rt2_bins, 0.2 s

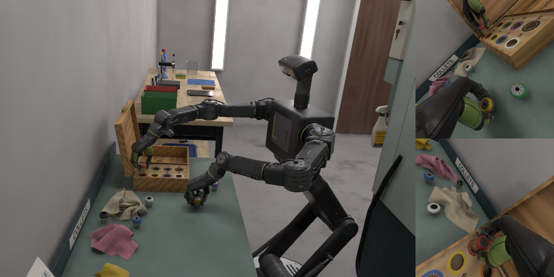R 708 -73 101, 0 0 -100, 97 26 0, 21, tips 16 25 124, 24 63 126, 6 58 125, -10 43 56, -22 42 51. L 521 140 28, 1 0 -100, -94 34 -1, 22, tips 16 -24 124, 24 -63 125, 7 -60 125, -10 -42 56, -22 -41 51. Base. Camera 914 1401 792, -30 -89 -35, -95 29 7

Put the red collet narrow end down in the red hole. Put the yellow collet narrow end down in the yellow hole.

0 128 126 123 128 128 128 239 128 128 128 128 128 128 128 128 128 128 128 128 128 128 128 128 128 128 128 128 128 235 128 128 128 128 128 128 128 128 128 128 128 128 128 128 128 128 128 128
